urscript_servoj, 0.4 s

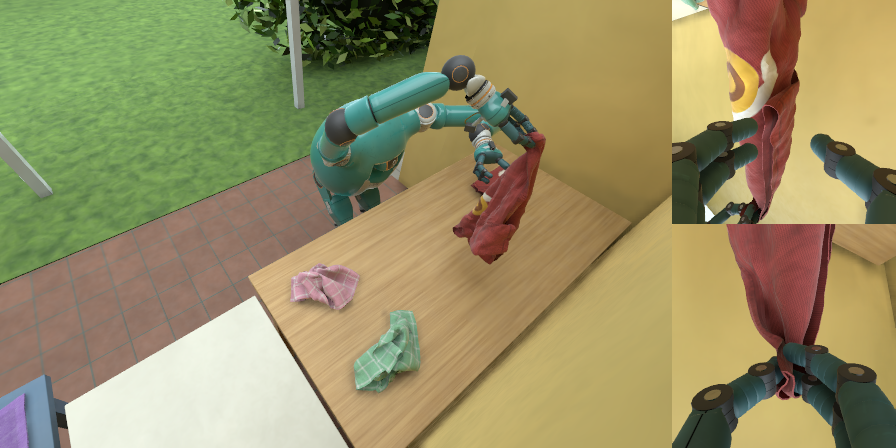R joints 171 61 -95 72 -71 62 112, 625 -60 1332, 76 42 -50, -50 87 -2, 0, tips 0 -4 146, 12 7 148, -12 4 147. L joints 93 80 -40 135 -152 41 162, 557 67 1105, 78 -63 -2, 63 78 -1, 42, tips 0 30 145, 12 -29 147, -12 -29 147. Torso joints 338. Base. Camera 853 -808 1763, -51 40 -76, 60 80 2
servoj([2.9793, 1.0564, -1.6517, 1.2511, -1.2475, 1.0899, 1.9606]) # right
rq_move(255) # right
set_thumb([0.000, -0.004, 0.146]) # right
set_index([0.012, 0.007, 0.148]) # right
set_middle([-0.012, 0.004, 0.147]) # right
servoj([1.6164, 1.4006, -0.7058, 2.3581, -2.6446, 0.7239, 2.8191]) # left
rq_move(170) # left
set_thumb([0.000, 0.030, 0.145]) # left
set_index([0.012, -0.029, 0.147]) # left
set_middle([-0.012, -0.029, 0.147]) # left
set_torso([0.338])
set_base([0.000, 0.000, 0.0000])

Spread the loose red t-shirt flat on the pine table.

servoj([2.9801, 1.0559, -1.6484, 1.2476, -1.2482, 1.0932, 1.9595]) # right
set_thumb([0.000, 0.029, 0.123]) # right
set_index([0.012, -0.022, 0.132]) # right
set_middle([-0.012, -0.021, 0.132]) # right
servoj([1.7065, 1.1696, -0.6703, 2.3394, -2.6065, 1.1074, 2.7266]) # left
set_torso([0.337])
set_base([0.000, 0.000, 0.0001])
